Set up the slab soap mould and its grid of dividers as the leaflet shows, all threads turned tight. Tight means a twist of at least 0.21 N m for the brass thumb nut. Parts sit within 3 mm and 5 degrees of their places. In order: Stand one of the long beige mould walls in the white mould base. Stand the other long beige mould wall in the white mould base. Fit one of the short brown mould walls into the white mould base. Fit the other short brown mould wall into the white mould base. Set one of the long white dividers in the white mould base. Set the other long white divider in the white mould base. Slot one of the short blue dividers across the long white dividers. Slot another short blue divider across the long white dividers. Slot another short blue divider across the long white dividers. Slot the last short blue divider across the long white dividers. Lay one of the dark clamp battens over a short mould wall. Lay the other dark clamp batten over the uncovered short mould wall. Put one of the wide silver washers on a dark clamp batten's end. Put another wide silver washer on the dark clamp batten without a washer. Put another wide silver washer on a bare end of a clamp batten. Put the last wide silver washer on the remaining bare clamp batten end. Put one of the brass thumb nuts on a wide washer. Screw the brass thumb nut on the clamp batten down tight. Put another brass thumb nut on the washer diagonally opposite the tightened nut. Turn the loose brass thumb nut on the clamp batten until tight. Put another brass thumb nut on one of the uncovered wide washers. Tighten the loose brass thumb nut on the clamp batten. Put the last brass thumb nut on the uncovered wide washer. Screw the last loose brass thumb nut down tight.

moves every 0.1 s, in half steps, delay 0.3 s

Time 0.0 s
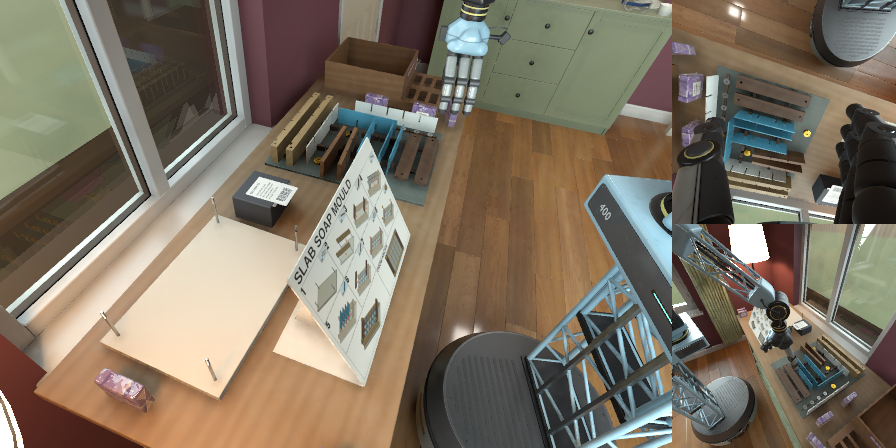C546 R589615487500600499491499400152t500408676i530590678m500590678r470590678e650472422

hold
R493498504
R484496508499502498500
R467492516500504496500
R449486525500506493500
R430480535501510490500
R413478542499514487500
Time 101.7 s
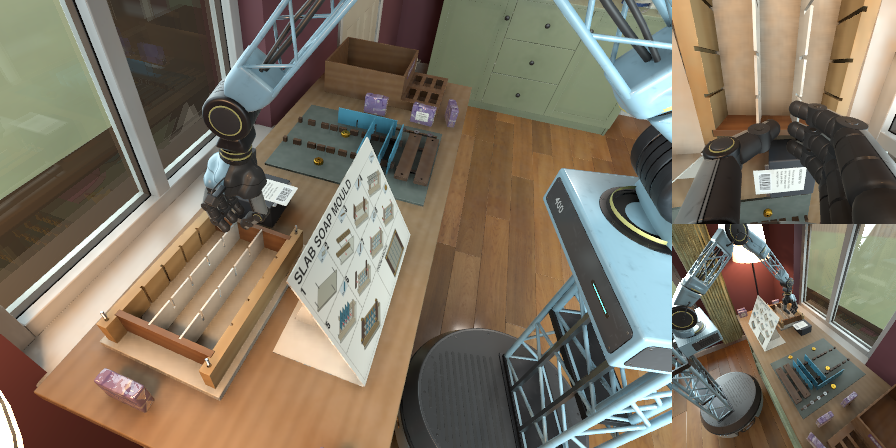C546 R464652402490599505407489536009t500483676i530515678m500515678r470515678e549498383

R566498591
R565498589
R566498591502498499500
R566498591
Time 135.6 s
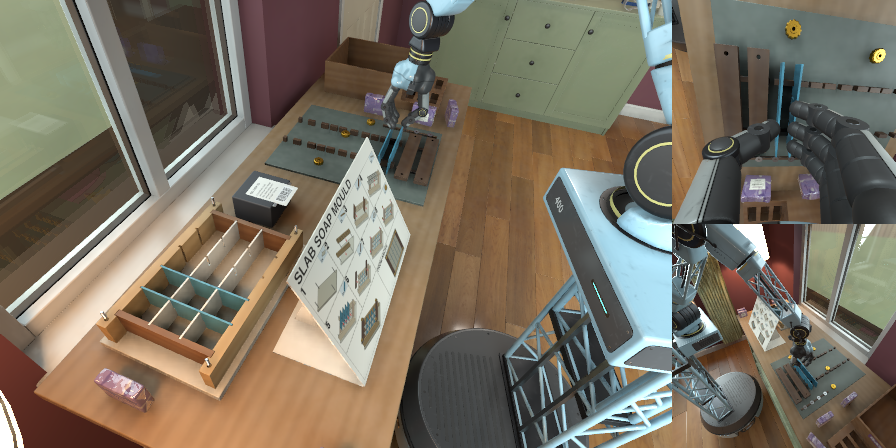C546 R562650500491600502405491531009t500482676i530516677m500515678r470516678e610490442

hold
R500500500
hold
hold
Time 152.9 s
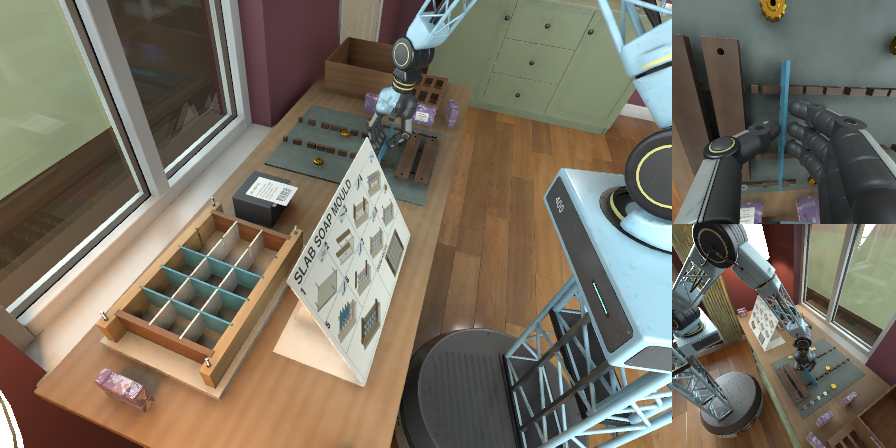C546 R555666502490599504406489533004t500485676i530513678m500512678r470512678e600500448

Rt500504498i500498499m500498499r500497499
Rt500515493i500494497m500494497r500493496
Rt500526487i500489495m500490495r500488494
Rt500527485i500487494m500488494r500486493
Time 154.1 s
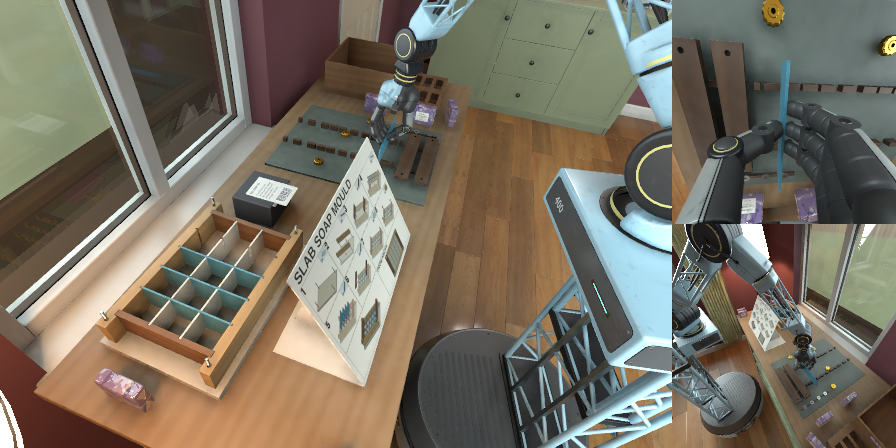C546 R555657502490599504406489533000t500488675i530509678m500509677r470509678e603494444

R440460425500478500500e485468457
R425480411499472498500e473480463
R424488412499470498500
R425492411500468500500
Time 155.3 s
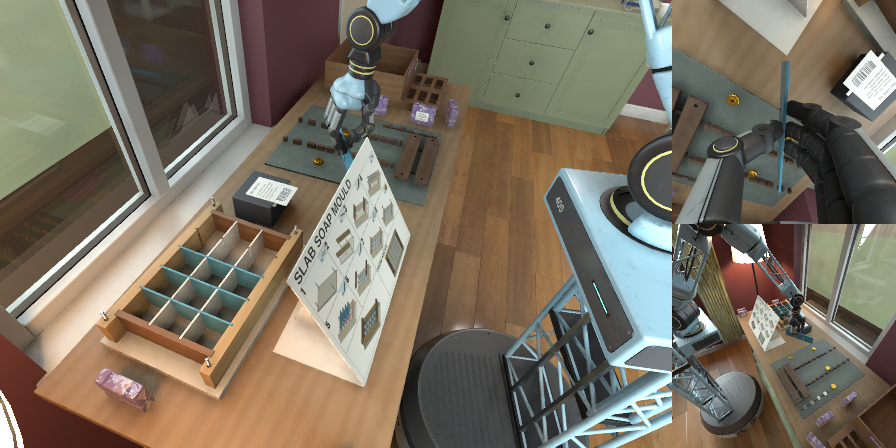C546 R517639454489599497405489472000t500488675i530509678m500509677r470509678e592482423

R429492413498462501500
R429494413500462500500
R425494411500462500500
R425492411498462501500
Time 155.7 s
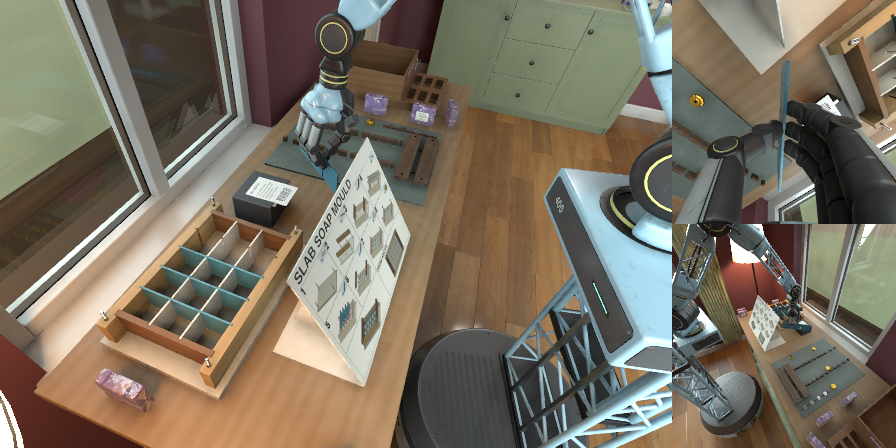C546 R502637436490599494416489447000t500488675i530509678m500509677r470509678e585484419

R425492411499464503500
R428492411501466502500
R424492409500466500500
R425494411500470500500
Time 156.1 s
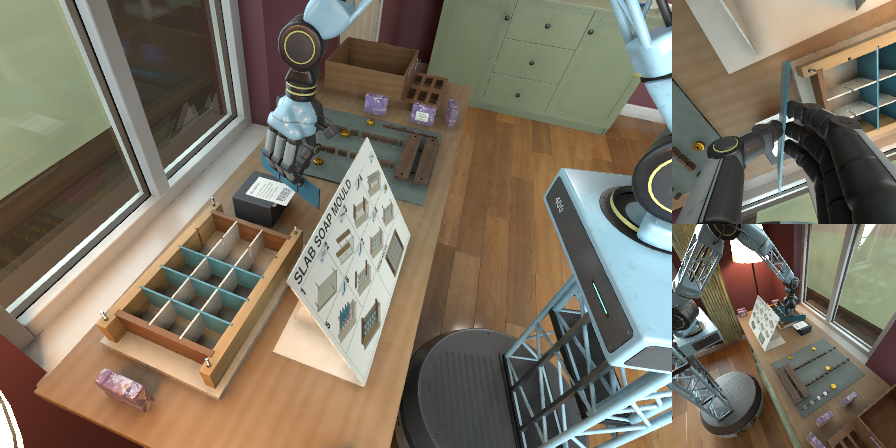C546 R488636419492599492432489428000t500488675i530509678m500509677r470509678e578486416

R427498414498472501500
R432512418499474503500
R442530428499478503500
R464544454500486500500
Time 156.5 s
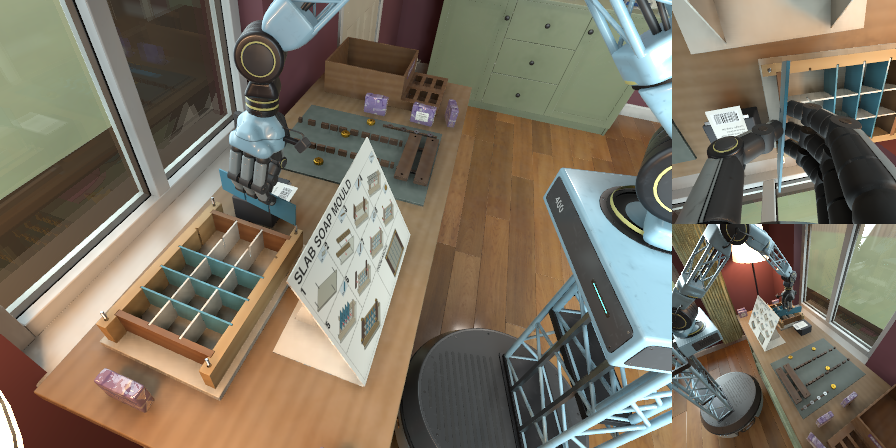C546 R471635398494599490453489413000t500488675i530509678m500509677r470509678e565493410

R486546483500494500500
R497532499i500485493
R501518502
hold
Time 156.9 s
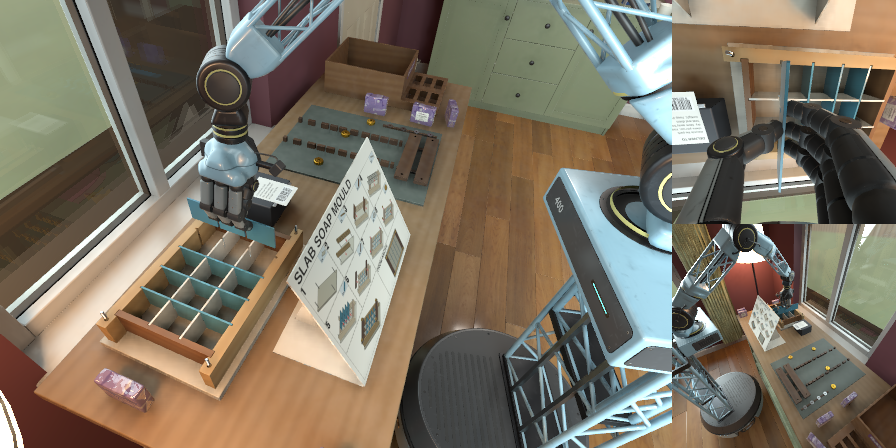C546 R463643388496599490463489408000t500488675i530509678m500509677r470509678e555501407

hold
hold
hold
hold
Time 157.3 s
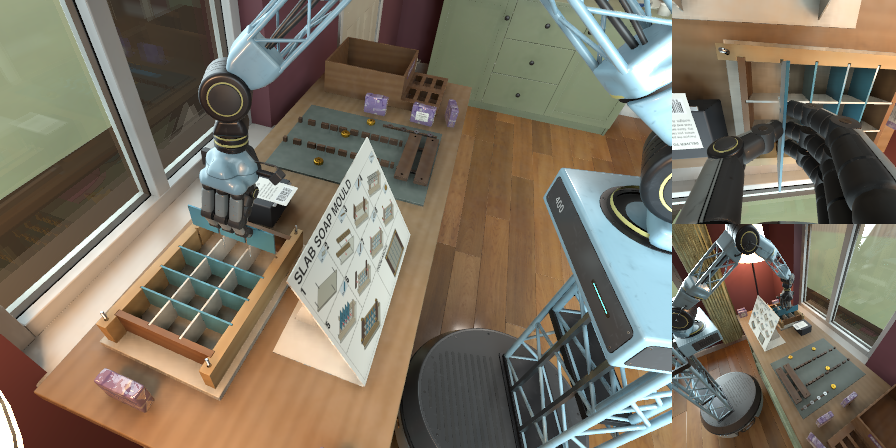C546 R463645388495599489463488408000t500488675i530509678m500509677r470509678e554502408

R502504499
R503508498502498499500
R505512497
R503508498
R503506501
R501506502
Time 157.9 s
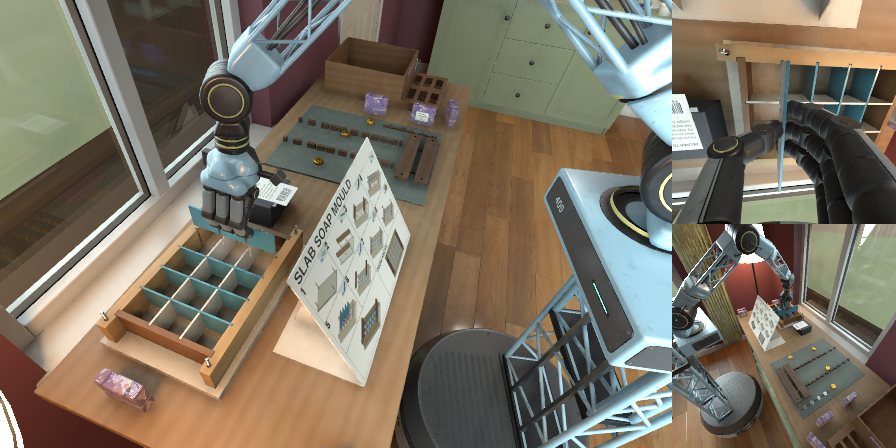C546 R463646388496599490463489408000t500488675i530509678m500509677r470509678e554503407

R500510500
R500512500
R500512500
R500512500
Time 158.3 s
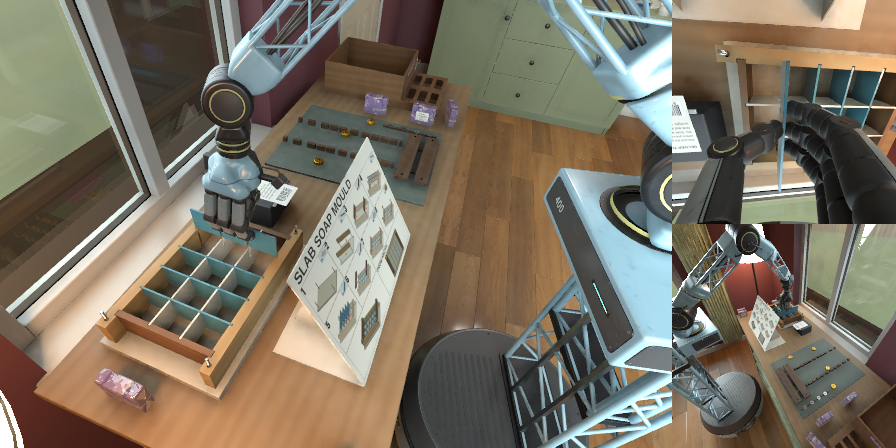C546 R464648388496599490463489408000t500488675i530509678m500509677r470509678e553503407

R500512500e496510508
R500510500
R500510500
R500510500
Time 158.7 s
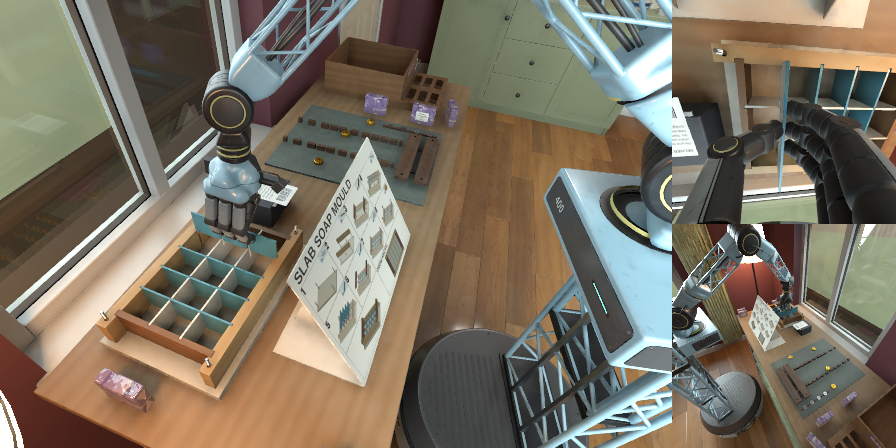C546 R464651387496599490463489408000t500488675i530509678m500509677r470509678e552505408

R500512500
R500512500
R500512500
R500512500
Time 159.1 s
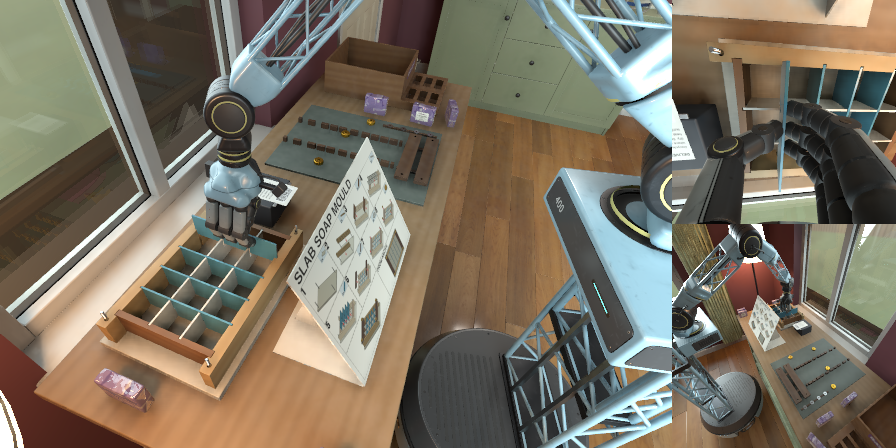C546 R463653387496599490463489408000t500488675i530509678m500509677r470509678e551507408

R500512500
R500510500
R500510500
R500510500
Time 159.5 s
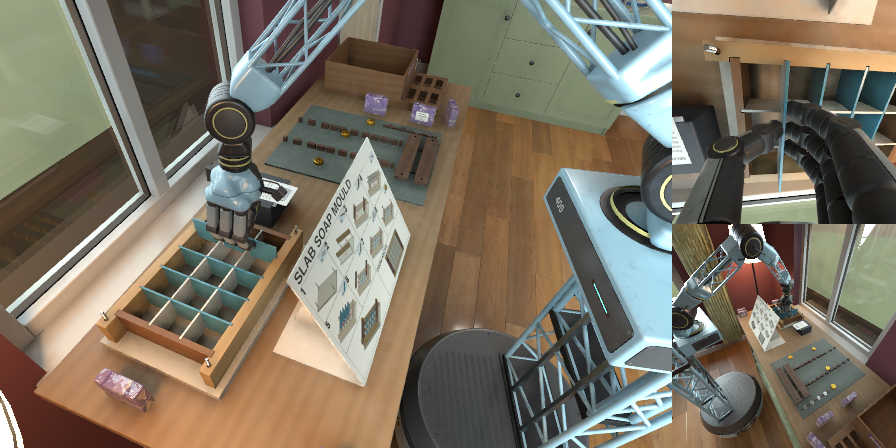C546 R463656387496599490463489408000t500488675i530509678m500509677r470509678e550508409

R502512499
R502512499
R500512500
R500512500
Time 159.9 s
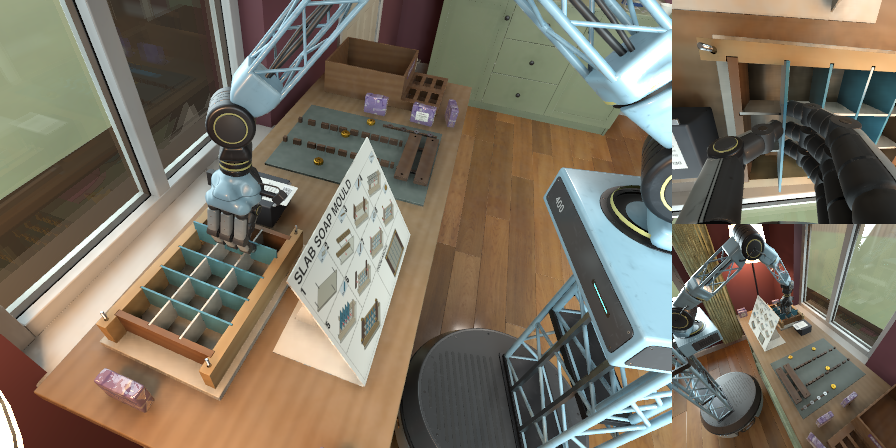C546 R463658387496599490463489408000t500488675i530509678m500509677r470509678e549510409

R500512500
R500510500
R500510500
R500510500
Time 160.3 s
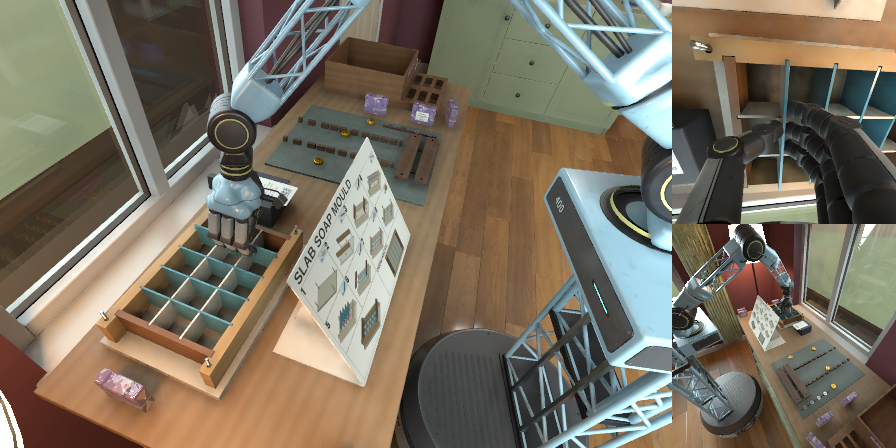C546 R463661387496599490463489408000t500488675i530509678m500509677r470509678e548511409

R500512500
R500508500
hold
R500500500
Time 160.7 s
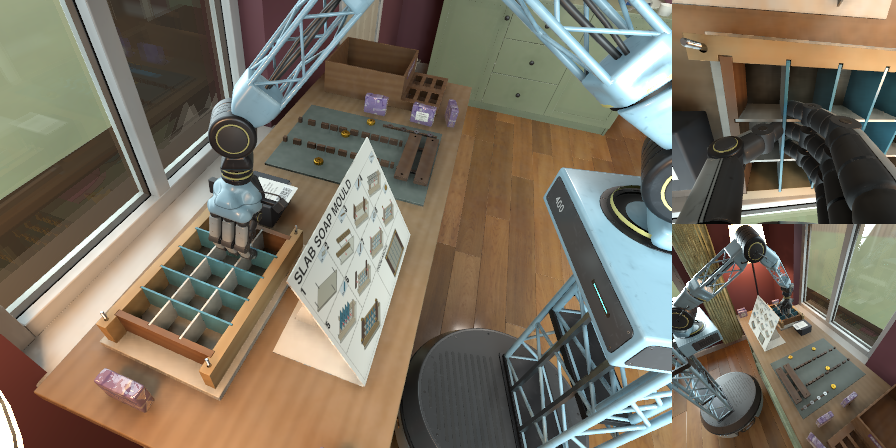C546 R463663387496599490463489408000t500488675i530509678m500509677r470509678e547513409

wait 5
Rt500513494i500492496m500494497r500493497
R500502500t500501500i500499500m500499500r500499500
Rt500499500i500501500m500501500r500501500
R500500500
Rt500500499i500501500m500501500r500501500
R500496500t500499500
R502486499t500497500i500503500m500503500r500503500
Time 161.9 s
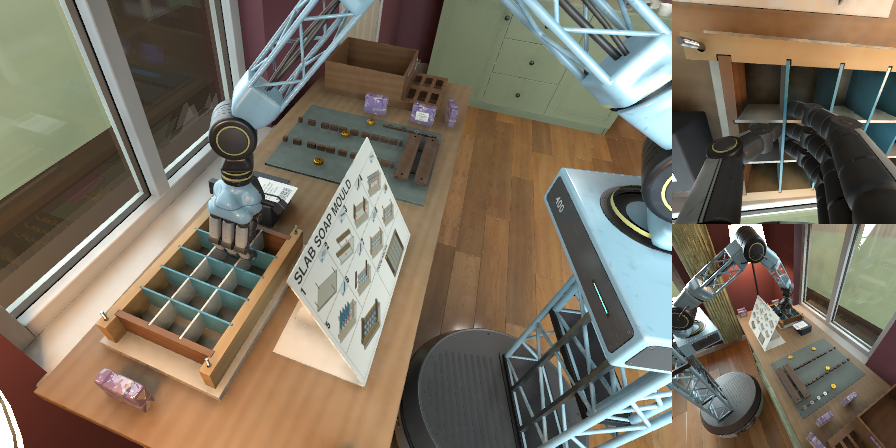C546 R463663387496599490463489408002t500486675i530511678m500511678r470511678e547512409

R502472499
R501450502500502500500
R503432505500506500500i500502500m500502500r500502500
R512414514502512499500i500502500r500502500
R523406528502516499500
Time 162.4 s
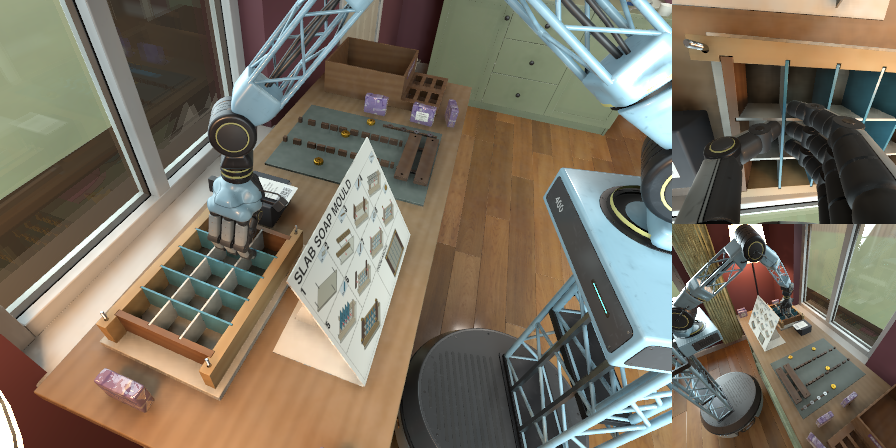C546 R463659387496599490463489408007t500483675i530513678m500513678r470513678e549509408

R542420551501520497500
R559448573499522498500
R568478587499524498500m500501500
R572496589502526499500
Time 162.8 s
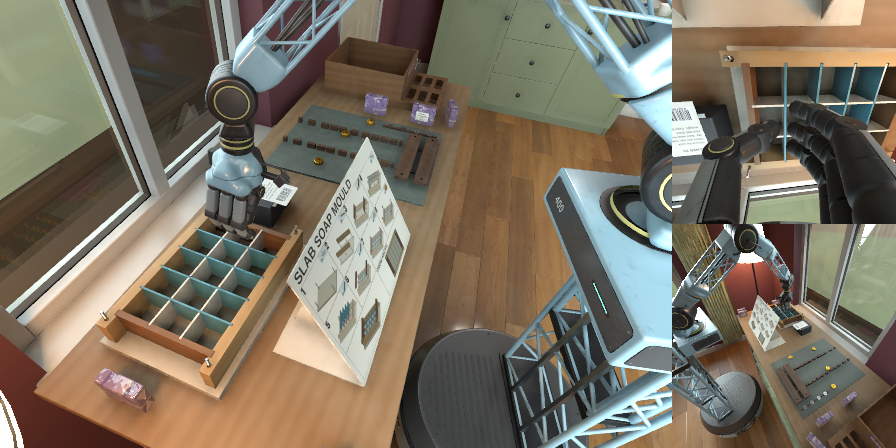C546 R467642391495600492455490411009t500483675i530515678m500515678r470515678e560496407

R572504589502526499500
R573506591501528497500
R575506589501528497500
R576508588502530496500
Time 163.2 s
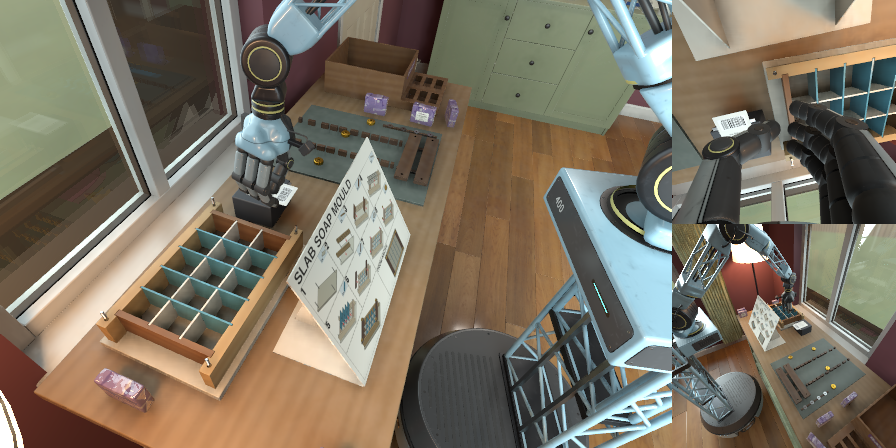C546 R481637409494600493440491421009t500483675i530515678m500515678r470515678e571489412

R575506587503530498500
R579506584502530499500
R582506582501530497500
R585506580501532497500
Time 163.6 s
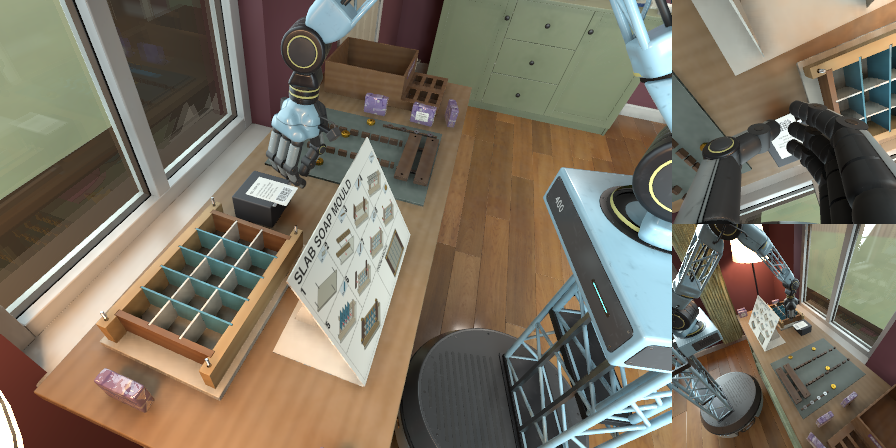C546 R496639428494600495424492435010t500483675i530515678m500516678r470515678e580485417

R588506573501532497500
R590506572502532496500
R593506570502532496500
R595506566501532497500
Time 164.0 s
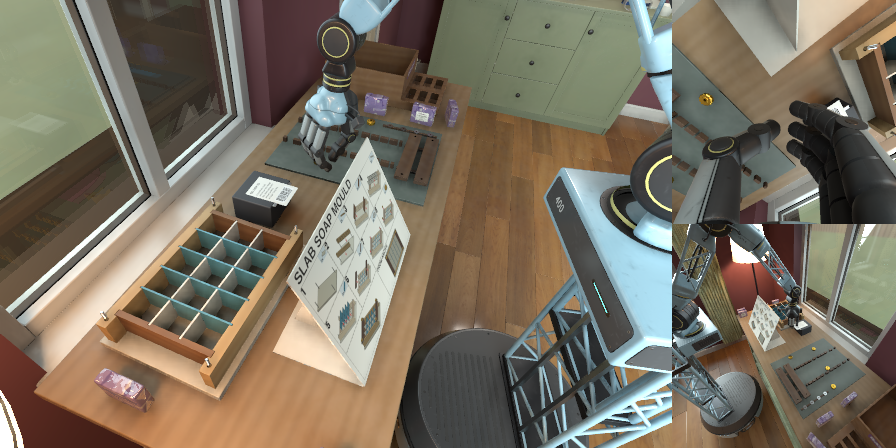C546 R513640445494600497411493454010t500483675i530515678m500516678r470515678e589482421

R600506563501530497500
R601504560502530499500
R600506555501530497500
R601506553501530497500e544494516
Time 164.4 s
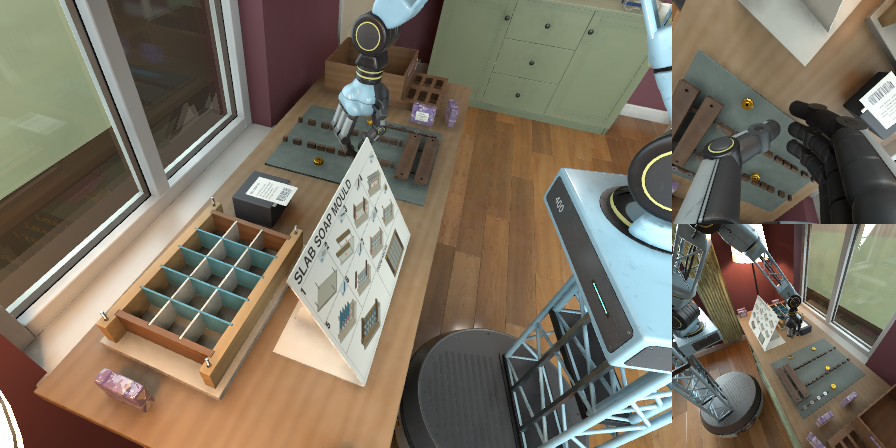C546 R533641460495600499403495476010t500483675i530515678m500516678r470515678e597480423

R605508552501528497500
R605506552501528497500
R604506550501526497500
R601510550501526497500
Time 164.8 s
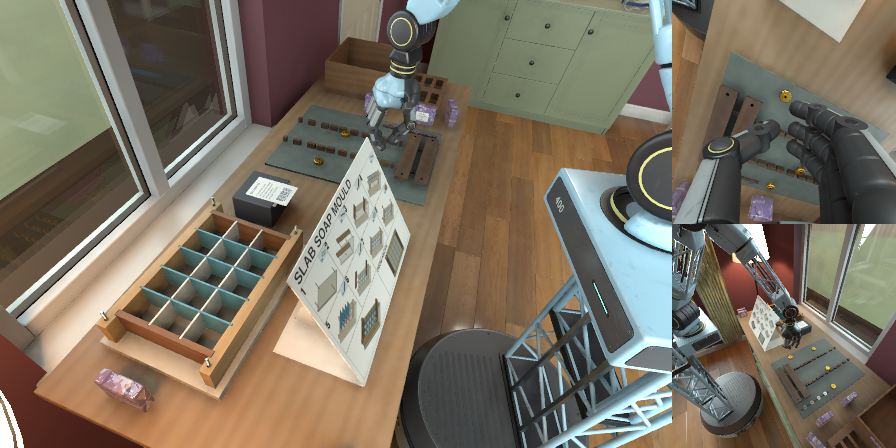C546 R554643472496600500400496497010t500483675i530515678m500516678r470515678e607478427

R597528548501524497500
R587550543501522497500
R563578532499520498500
R539590522501518497500
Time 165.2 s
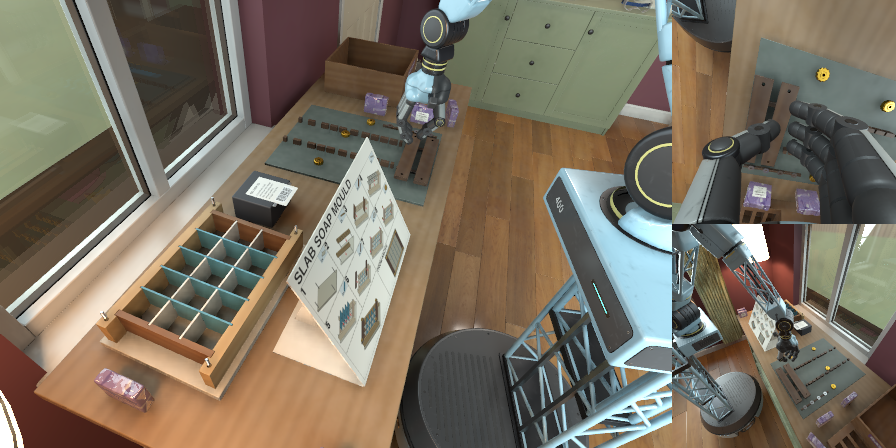C546 R573644481498600500401498514010t500483675i530515678m500516678r470515678e613478430

R518580509502514499500
R506558501502508499500
R502532499502504499500
R500516500
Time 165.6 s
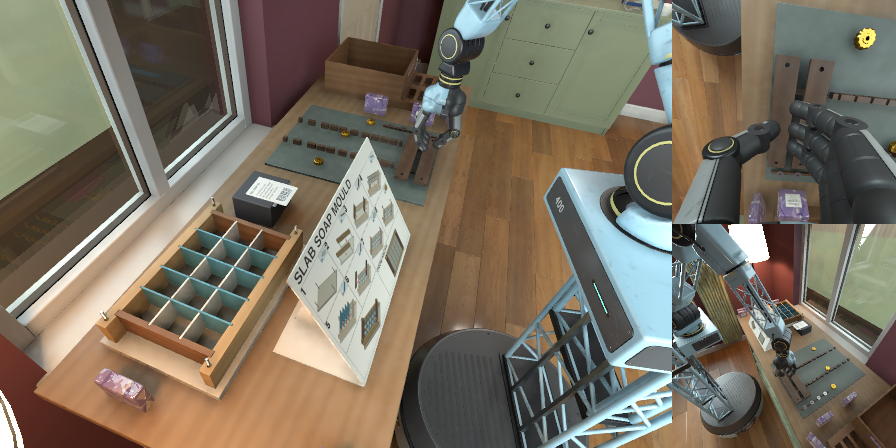C546 R588661489499600500405499530010t500483675i530515678m500516678r470515678e614489443

R500506500
hold
hold
hold
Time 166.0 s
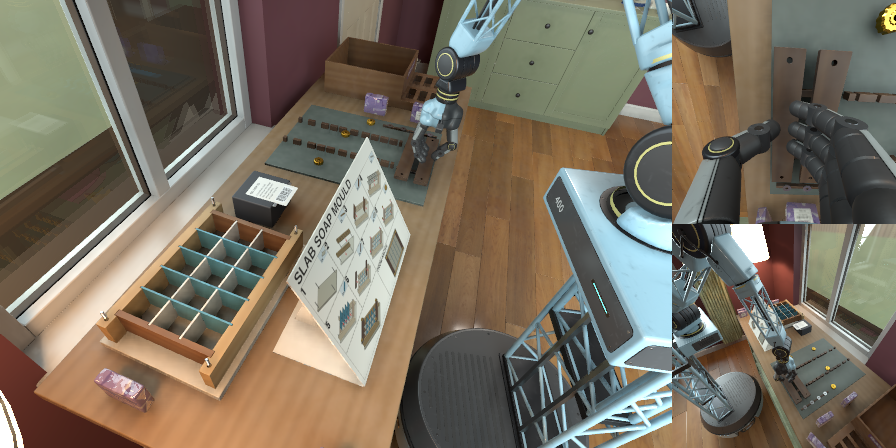C546 R588667489500600501405499533010t500483675i530515678m500516678r470515678e611492446

Rt500496500i500504500m500504500r500504500
Rt500492500i500507500m500507500r500508500
Ri500507500m500507500
Ri500505500
hold
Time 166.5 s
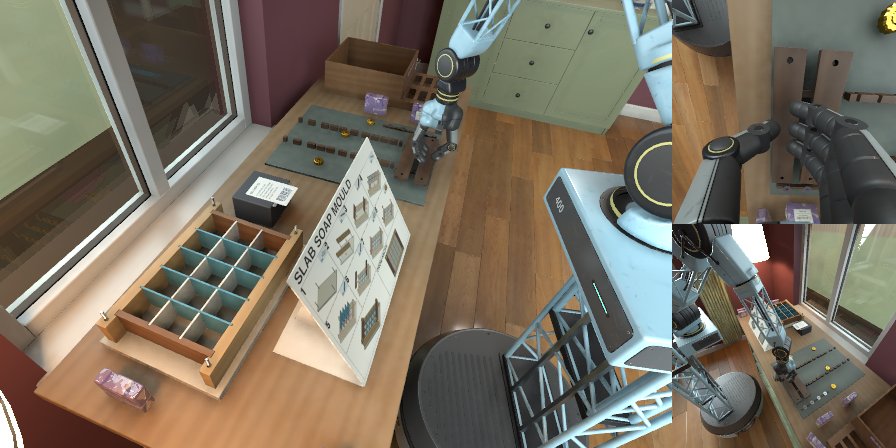C546 R588667489500600501405499533013t500481675i530517678m500517678r470517678e611492445

hold
R497502499
R496506501498500501500
R494510502
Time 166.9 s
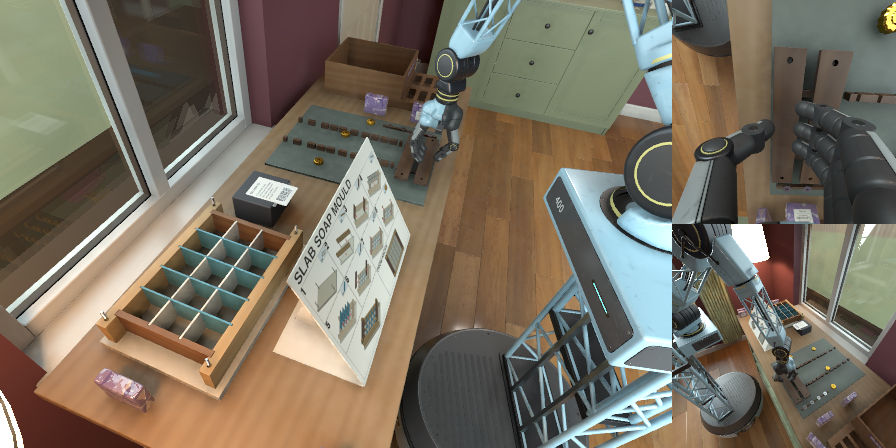C546 R588667489500600501405499533025t500475675i530523678m500523678r470523678e611492445

R495510503498502501500
R496510501498502501500
R497510499
R500510500
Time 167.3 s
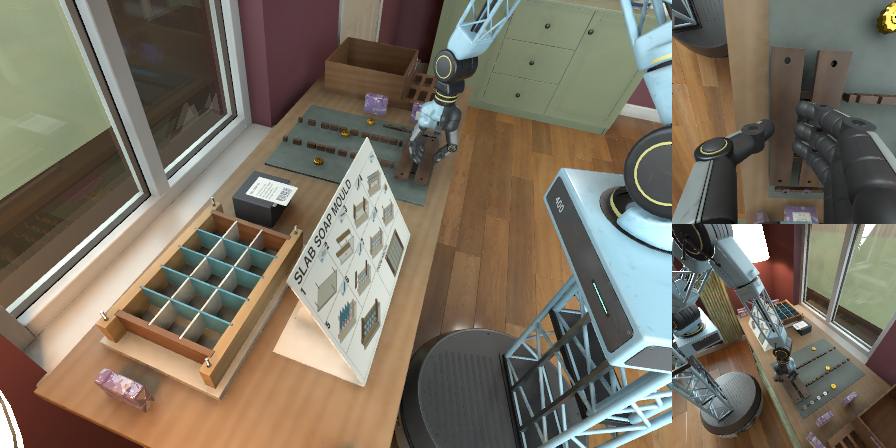C546 R587669489499600500406499533025t500475675i530523678m500523678r470523678e611494447

R500512500
R500512500
R500512500
R500500500t500499501
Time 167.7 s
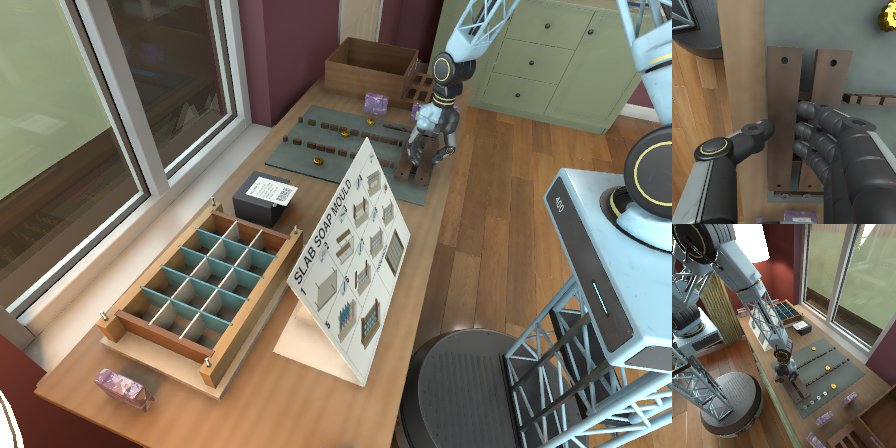C546 R587671489499600499406499533025t500475675i530523678m500523678r470523678e611496449

hold
R500500500t500498501
hold
Rt500498501
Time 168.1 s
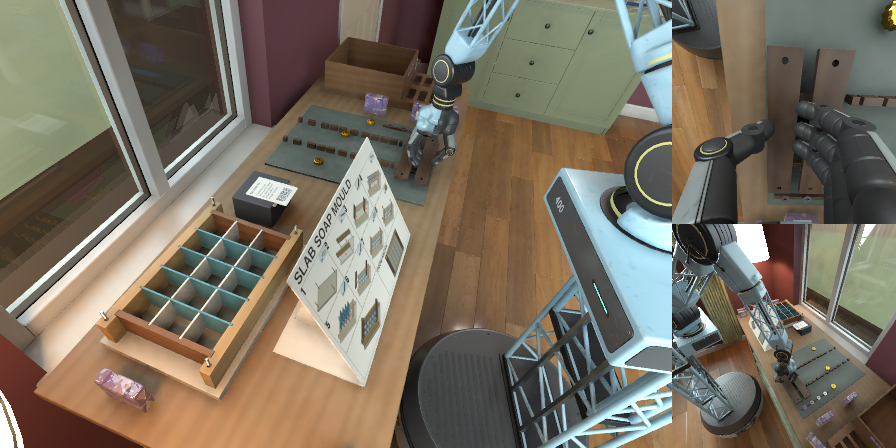C546 R587672489499600499406499533025t500475675i530523678m500523678r470523678e610496449

hold
Rt500500501i500498500m500499501r500498500
Rt500505500i500495500m500496500r500495500
Rm500495500r500495500
Rt500505500i500495500m500495500r500495500
Rt500505500i500499500m500495500r500499500
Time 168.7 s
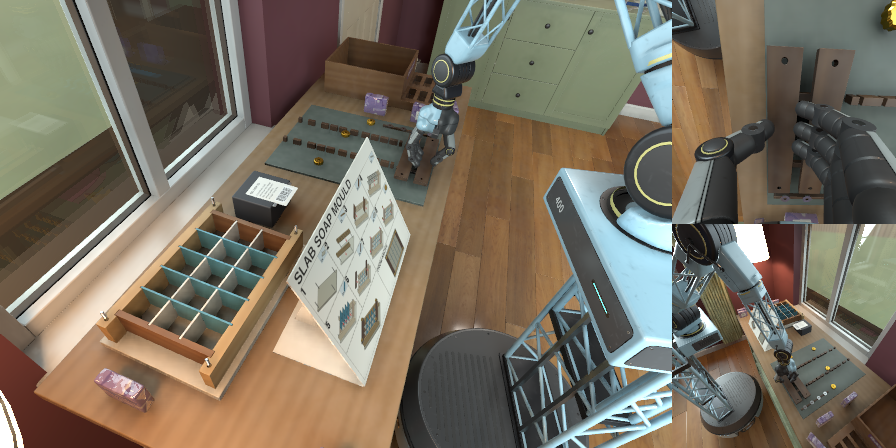C546 R587672489499600499406499533025t500475676i530523678m500523678r470522678e610496449

R500502500t500504498i500497499m500498499r500497499
Rt500515494i500492497m500492497r500492497
Rt500525488i500486494m500487494r500486494
Rt500528486i500484494m500485494r500484494
R500500500
R500494500
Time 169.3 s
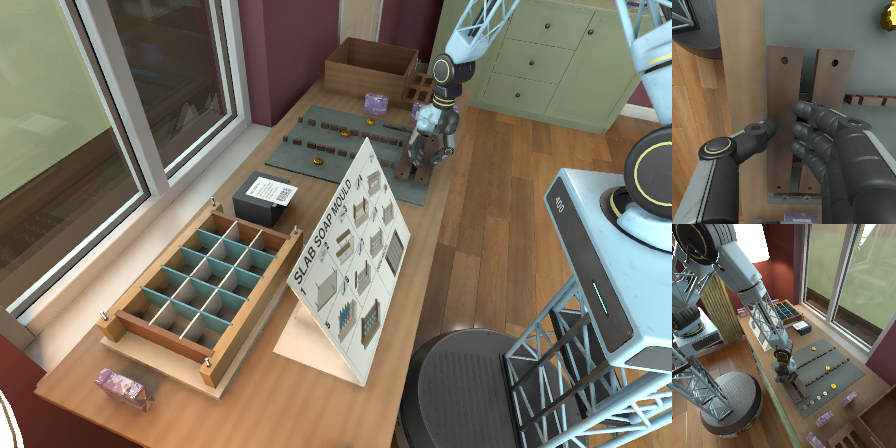C546 R587671489499600499406499533018t500478676i530519678m500519678r470519678e611496449

R500484500
R500472500
R499454498500498500500
R494434494500494500500
R474422484500490500500
R452420472500488500500
